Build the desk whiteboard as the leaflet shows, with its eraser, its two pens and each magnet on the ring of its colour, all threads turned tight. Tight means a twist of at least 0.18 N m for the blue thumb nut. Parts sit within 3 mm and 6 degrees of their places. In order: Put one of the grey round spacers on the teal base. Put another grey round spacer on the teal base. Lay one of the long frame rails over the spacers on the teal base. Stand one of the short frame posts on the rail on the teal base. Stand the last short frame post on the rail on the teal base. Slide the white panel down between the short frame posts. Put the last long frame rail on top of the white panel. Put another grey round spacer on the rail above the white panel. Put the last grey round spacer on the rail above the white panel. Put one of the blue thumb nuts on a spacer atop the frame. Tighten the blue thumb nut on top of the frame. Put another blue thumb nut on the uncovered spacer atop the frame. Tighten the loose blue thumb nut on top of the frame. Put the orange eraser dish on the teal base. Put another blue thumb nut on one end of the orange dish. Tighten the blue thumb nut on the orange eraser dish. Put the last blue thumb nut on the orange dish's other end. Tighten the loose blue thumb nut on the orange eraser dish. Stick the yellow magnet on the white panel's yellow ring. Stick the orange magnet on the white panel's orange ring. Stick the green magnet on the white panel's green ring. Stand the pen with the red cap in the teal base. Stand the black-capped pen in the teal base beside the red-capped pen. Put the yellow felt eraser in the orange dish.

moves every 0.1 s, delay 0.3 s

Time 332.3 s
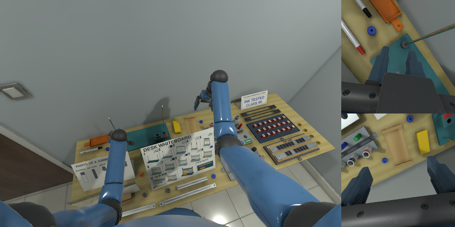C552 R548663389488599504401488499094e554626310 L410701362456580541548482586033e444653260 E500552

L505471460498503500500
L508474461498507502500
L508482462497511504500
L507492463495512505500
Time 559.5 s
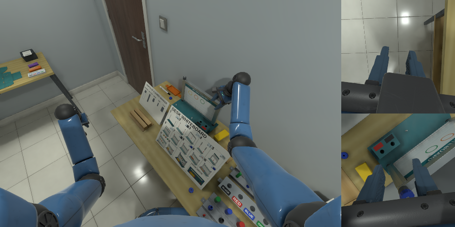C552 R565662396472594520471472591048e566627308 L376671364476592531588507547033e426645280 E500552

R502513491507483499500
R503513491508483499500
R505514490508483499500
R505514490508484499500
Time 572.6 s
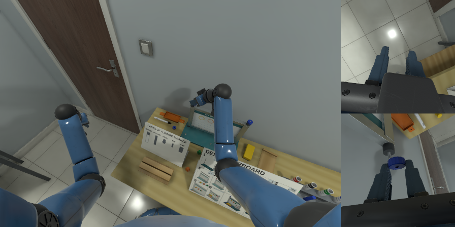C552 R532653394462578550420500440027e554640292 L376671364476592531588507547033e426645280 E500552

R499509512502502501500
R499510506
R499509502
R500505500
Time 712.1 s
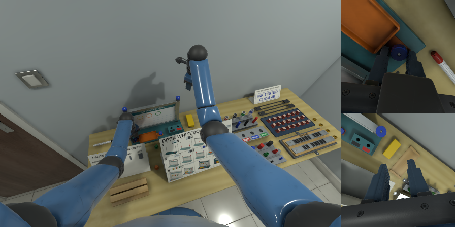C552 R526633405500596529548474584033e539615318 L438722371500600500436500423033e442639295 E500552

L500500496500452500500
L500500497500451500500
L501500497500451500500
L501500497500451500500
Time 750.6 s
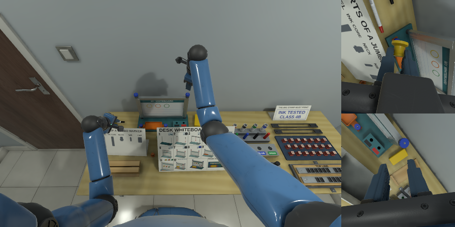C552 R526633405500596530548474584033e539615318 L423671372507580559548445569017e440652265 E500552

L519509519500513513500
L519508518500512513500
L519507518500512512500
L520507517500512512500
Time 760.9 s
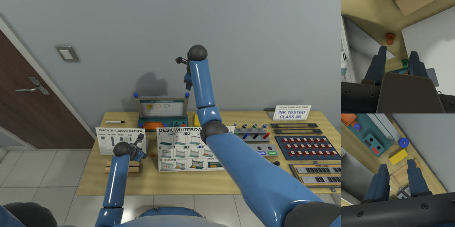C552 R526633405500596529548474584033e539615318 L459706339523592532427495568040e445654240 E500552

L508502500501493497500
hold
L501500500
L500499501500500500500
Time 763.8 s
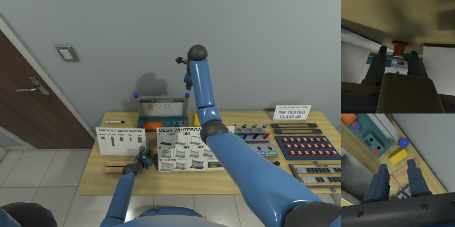C552 R526633405500596529548474584033e539615318 L471724347539562568413499550031e444654235 E500552

hold
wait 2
L500486500
L500472499500500501500
L498464494500502503500
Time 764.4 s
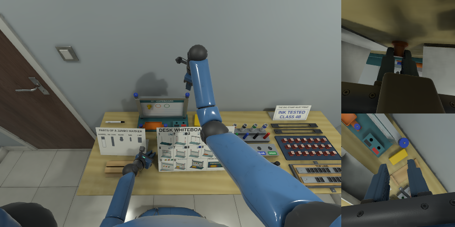C552 R526633405500596529548474584033e539615318 L471724347539562568413499550016e444654235 E500552

L496462491500504506500
L492463490501507510500
L487464492503509513500
L484467497504509515500
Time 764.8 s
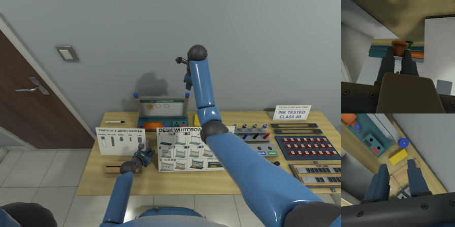C552 R526633405500596529548474584033e539615318 L470712346538564567414496552016e444653230 E500552

L482470502504508516500
L480472507505508516500
L480474510506508516500
L480477513506507517500
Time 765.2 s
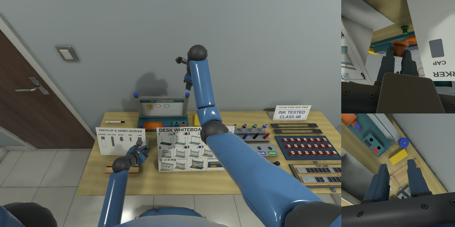C552 R526633405500596529548474584033e539615318 L464696343532568566424477561016e445652225 E500552

L480479515505507517500
L480480517505507517500
L480481518505507517500
L481482519505506517500
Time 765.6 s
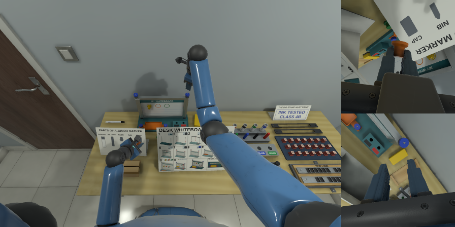C552 R526633405500596529548474584033e539615318 L455685348523569568441454566016e446653228 E500552

L482484520504506517500
L483486520504507517500
L484488520503507517500
L485489521503507517500
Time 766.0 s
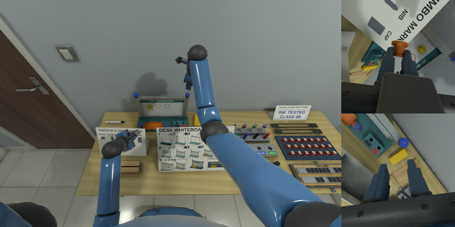C552 R526633405500596529548474584033e539615318 L447677356512569572462436567016e446654235 E500552

L487489521503508517500
L489491521502508517500
L490493521501508517500
L493495520501508517500
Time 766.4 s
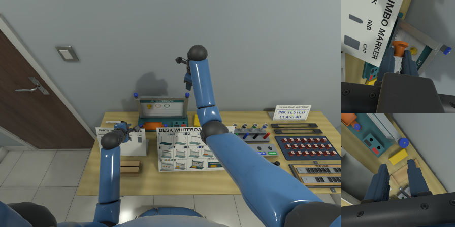C552 R526633405500596529548474584033e539615318 L441673364504567574484427567016e445654244 E500552

L495495520501508516500
L497497520500509516500
L499499519499509516500
L502501519498510516500
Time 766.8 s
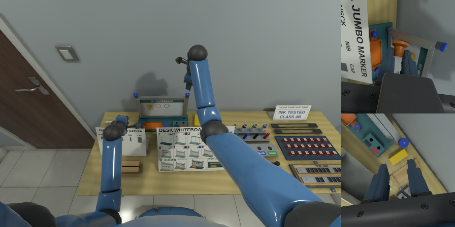C552 R526633405500596529548474584033e539615318 L436669375495565576516426565016e444654253 E500552

L504502519498510516500
L506504518498510516500
L508506517497511515500
L510507516497511515500
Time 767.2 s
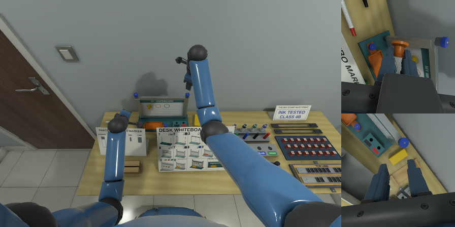C552 R526633405500596529548474584033e539615318 L436669384490565576543434562016e444653261 E500552

L512508515497511515500
L515510514496512514500
L517512513496512513500
L518514512496512513500
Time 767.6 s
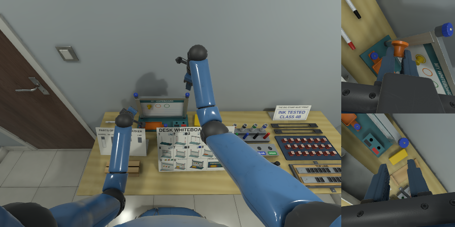C552 R526633405500596529548474584033e539615318 L440672391487565575566450555016e445651268 E500552

L520514511495513513500
L522516509495513513500
L524517508495513512500
L524518506495513511500
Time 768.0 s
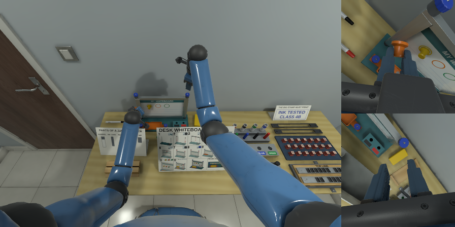C552 R526633405500596529548474584033e539615318 L447677397487566574582466545016e448649274 E500552

L523517504495513510500
L522516503495511508500
L519514501496510507500
L516512500497508505500
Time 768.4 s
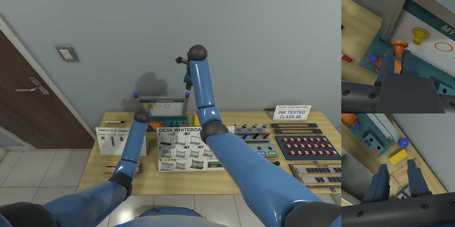C552 R526633405500596529548474584033e539615318 L457685400488570571595486529016e451647280 E500552

L512509500497506503500
L507504500498503502500
hold
hold
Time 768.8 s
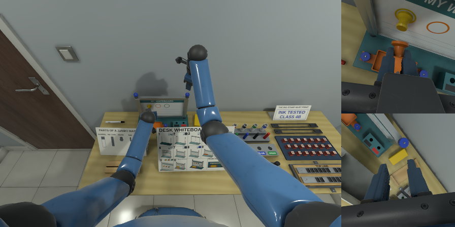C552 R526633405500596529548474584033e539615318 L466692401491573568599499514016e453645283 E500552

hold
L499500500
L501500501500501500509
L511497506499503500500
L520494512497506500500
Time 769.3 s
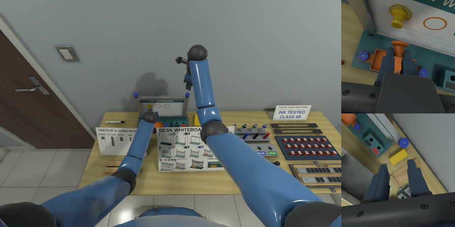C552 R526633405500596529548474584033e539615318 L467693401491574567599500512016e454645284 E500552

L523494515496508499500
L521495515496507499509
L515497514497504500509
L508498512499502500509
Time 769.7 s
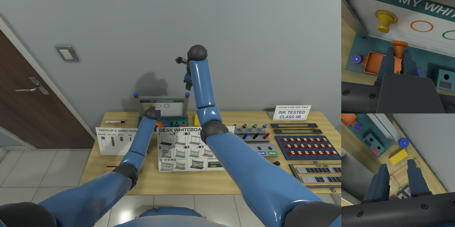C552 R526633405500596530548474584033e539615318 L473691405496576565600501506017e456643288 E500552

L503498507500501500509
L500498502500500500509
L499499499500500500509
hold
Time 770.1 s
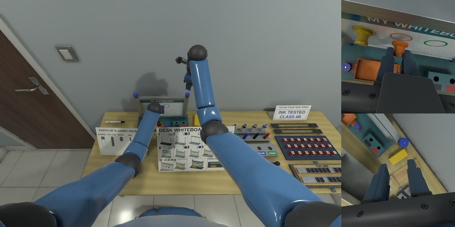C552 R526633405500596529548474584033e539615318 L478690411500578563600500500017e458637296 E500552

L500500500500500500509
L500500502
L500500504
L500500505
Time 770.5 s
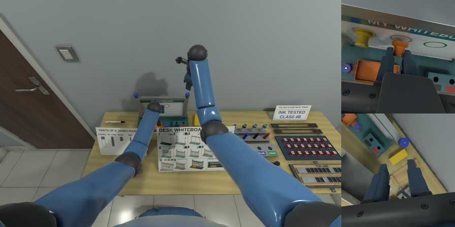C552 R526633405500596529548474584033e539615318 L478690411500578563600500500017e458636297 E500552

L500500505
L500500503500500499509
hold
L499499501500500500500
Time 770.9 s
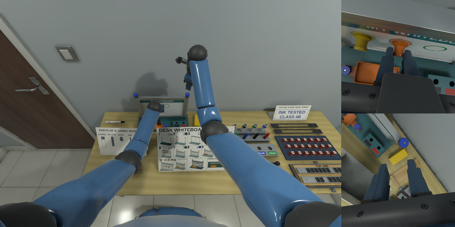C552 R526633405500596529548474584033e539615318 L478691413500578562600500500018e459635298 E500552

hold
L500500501
L500500500
hold
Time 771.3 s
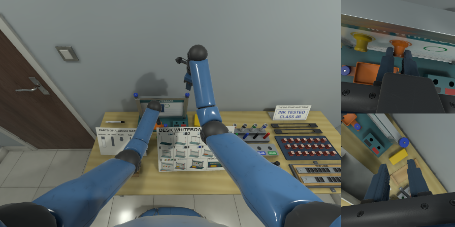C552 R526633405500596530548474584033e539615318 L478690413500578562600500500018e459635300 E500552

hold
hold
L500500500500500500512
hold
L500500501
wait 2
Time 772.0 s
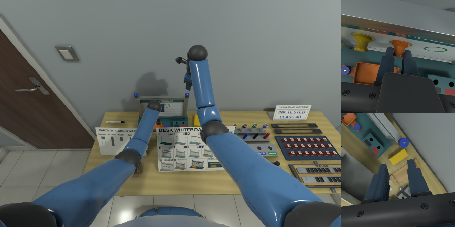C552 R526633405500596529548474584033e539615318 L478691413500578562600500500019e459635299 E500552

L501499500
hold
hold
hold
L500499487
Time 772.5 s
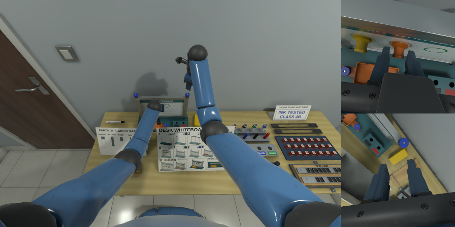C552 R526633405500596529548474584033e539615318 L478691413500578562600500500030e459634300 E500552

L499499476
L497499473
L494497478499498499500
L486494485498495497500
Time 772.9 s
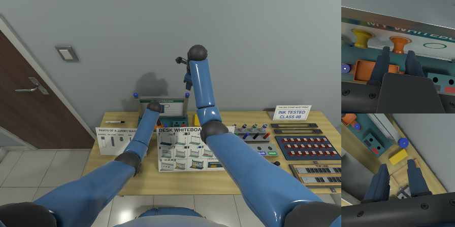C552 R526633404500596529548474584033e539614318 L478691409500578562600500500030e458636297 E500552

L476491492496492495500
L466488496494490494500
L459487498492488494500
L459489498490489495500
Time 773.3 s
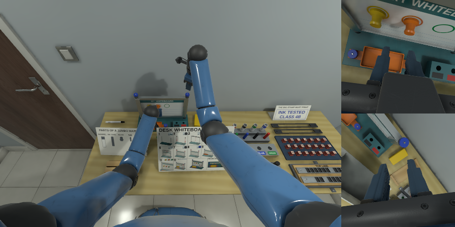C552 R526633405500596530548474584033e539615318 L474688402500580561600497505030e456642289 E500552

L463492496489491496500
L473497494489493498500
L485501493490495500500
L498504493491495500500
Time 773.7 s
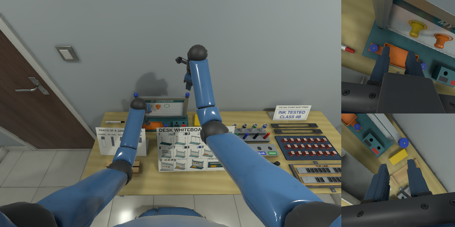C552 R526633405500596529548474584033e539615318 L457683400498587549597490522030e451641291 E500552

L509506494492494499500
L521505496493492498500
L528501498494489496500
L528497499496487495500
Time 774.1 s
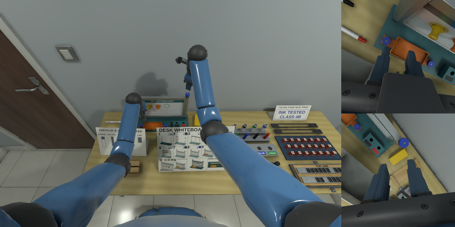C552 R526633405500596529548474584033e539615318 L452684397495593536595493532030e449638296 E500552

L524494498497486494500
L518493495497488496500
L514492492496491498500
L510495489495494500500
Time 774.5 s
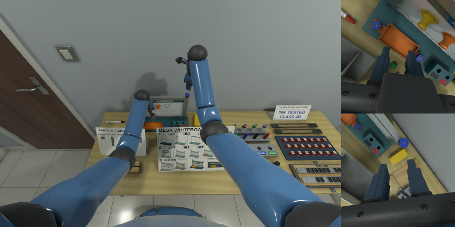C552 R526633405500596529548474584033e539615318 L463685396496596527587490548030e453634301 E500552

L506498487495498502500
L503499491497500502500
hold
hold
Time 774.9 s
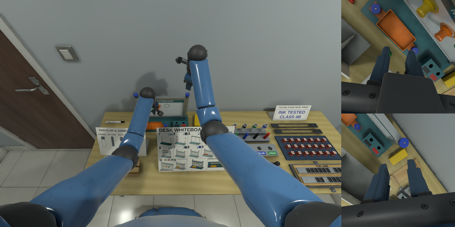C552 R526633405500596529548474584033e539615318 L468682393495598522580491559030e456633302 E500552

hold
B500502497
B500507488
B501515474
L499500500 B502523461
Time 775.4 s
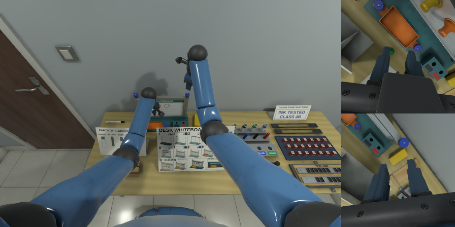C552 R526633405500596529548474584033e539615318 L469682391493598519580494559030e457633302 E500552

B503530450
B504536441
B505540434
B505543429
